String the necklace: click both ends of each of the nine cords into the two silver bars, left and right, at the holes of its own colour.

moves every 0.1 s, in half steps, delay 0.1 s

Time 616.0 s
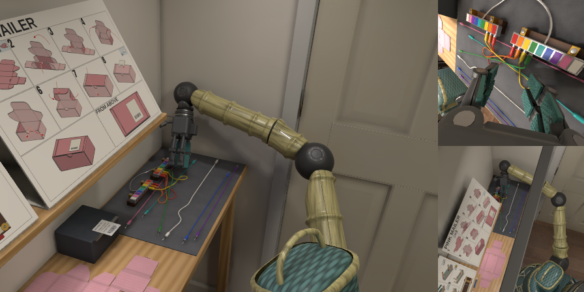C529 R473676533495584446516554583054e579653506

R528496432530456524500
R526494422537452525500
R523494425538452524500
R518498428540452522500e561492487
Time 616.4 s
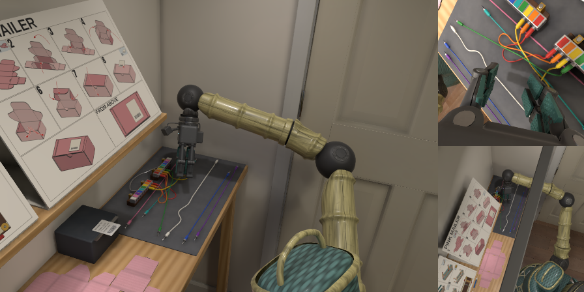C529 R479676517494595468476530592054e594649503

R513498429541452521500e555494487
R509498433541452518500e545492485
R505498435541452515500e538492487
R501500442541452515500
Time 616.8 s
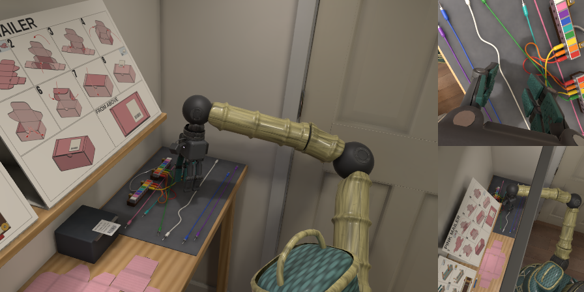C529 R481675504489599493445500584054e603648501

R499502446540450517500
R498504451538450515500
R498508453537450517500
R494510449537450517500e534520505
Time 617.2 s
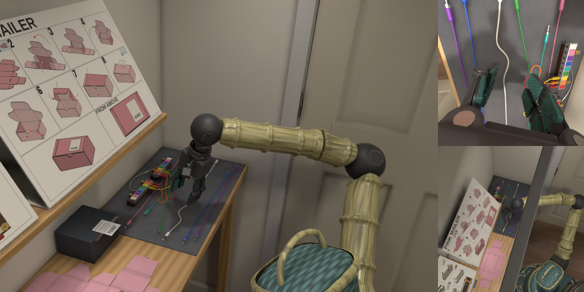C529 R480676491472594519418467547054e612648498

R491514446531452514500
R477520441517462497500
R465524441503476480500
R453524459490490459500e392454490
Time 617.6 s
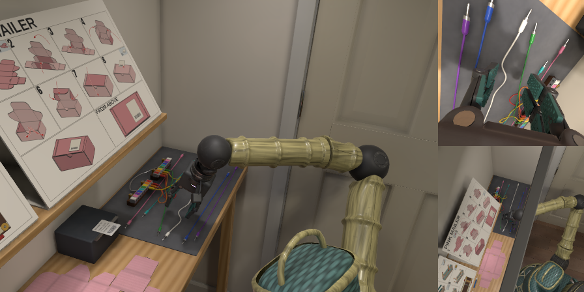C529 R476680479467592523409463517054e609646498

R453518482484498448500e364454487
R457514492484500451500
R470508496487500465500
R484504499494500483500
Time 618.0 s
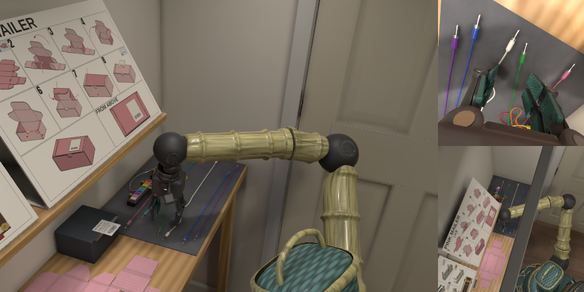C529 R467684476500599512402498518054e584638495

hold
R501498499500500500500
hold
R499500499500500500460
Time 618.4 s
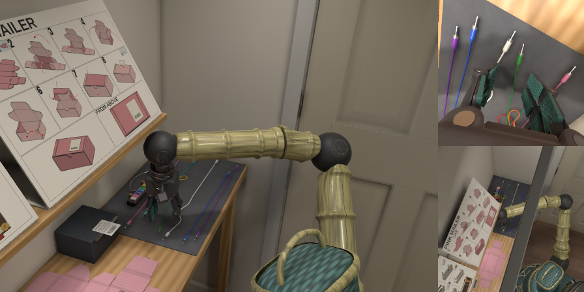C529 R467684476502599512402500518054e582638495

R496500493500496500500
R491502486500490500500
R488502480500486500500
R490504482500486500500
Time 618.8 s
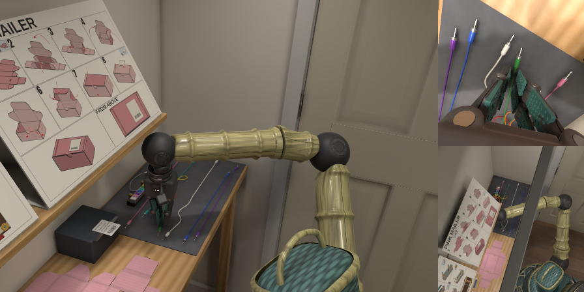C529 R465684474501599512401500511014e580638495

R494510489
R499516496
R499514499
R500510500
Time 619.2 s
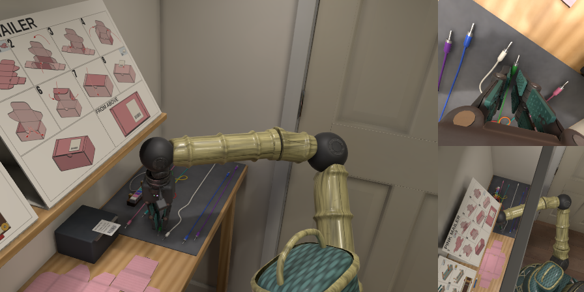C529 R464687472501599512400500508014e580638495

hold
hold
R500504500500500500493
R500504500500500500493
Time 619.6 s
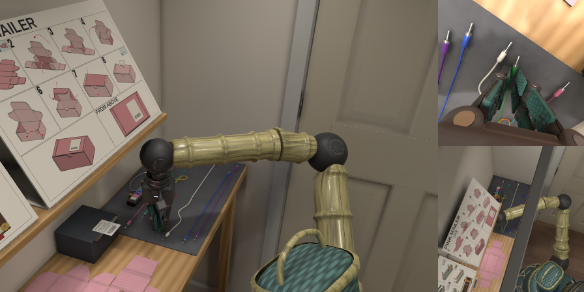C529 R464687472501599512400500508013e580639495

R500504500501500499493
R499502499
hold
hold
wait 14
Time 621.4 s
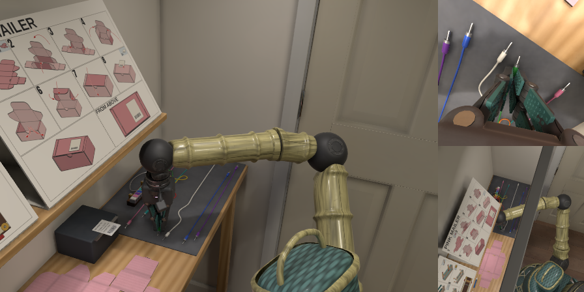C529 R464687472501599512400500508007e579638495

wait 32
R503494517500506503500e510508507
R505484535501516507500e521508507
R509482545503536514500e534500500
R512484542506552520500e544492492
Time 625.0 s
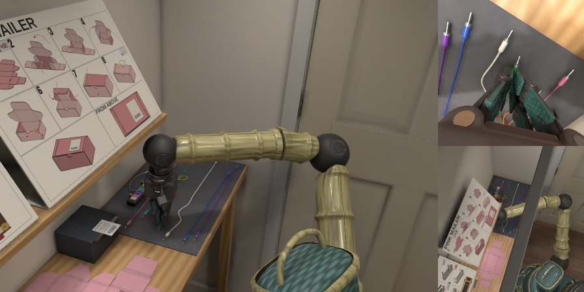C529 R465685478498599513403495522007e584639496

R513488541509560523500e545488485
R509492537512562523500e538482481
R507492532514562520500e528476474
R507492530517562517500e517470469
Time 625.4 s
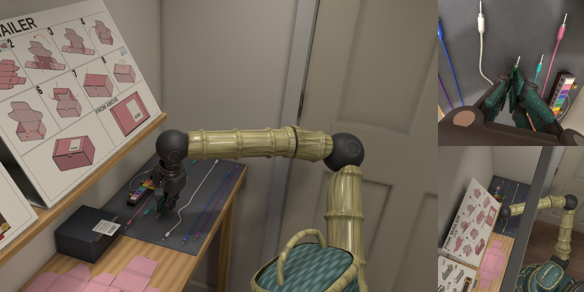C529 R468683487490597524425477562007e592636492

R505494527519562515500e504464462
R500496525520562514500e491460458
R497496523523562511500e475456454
R493498521524562510500e461454448
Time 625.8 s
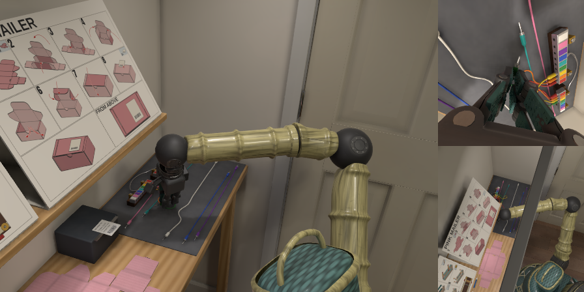C529 R468682493495591542464460584007e590627483

R490498521524562507500e446452444
R487500521524562504500e430456443
R483502520525562500500e412462442
R480502520524558496500e403470444
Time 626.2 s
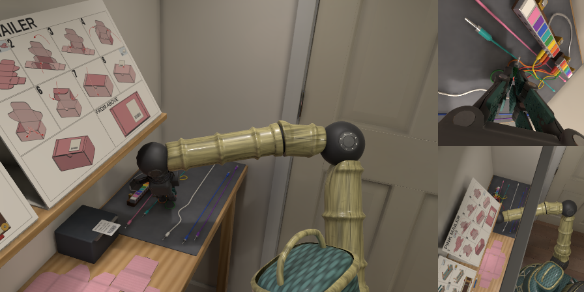C529 R466682497512583554501445584007e581620474

R478502517517544497500e416484460
R478504514513528498500e438494478
R480504512507514499500
R482504507
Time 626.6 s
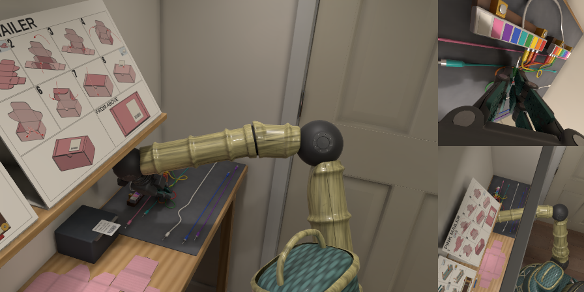C529 R461683501531576557523436573007e562616465

R486502506
R487502504
R487500502
R489500503
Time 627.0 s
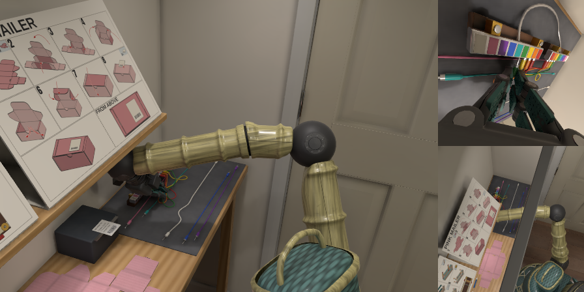C529 R459683502531576557523435573007e559616465

R492500503
hold
hold
hold
R496500501
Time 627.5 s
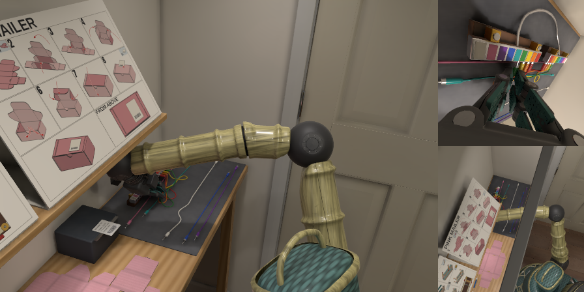C529 R458683503531576557523435573007e557617465

R493500501
R496500501
R500500500500500500506
hold
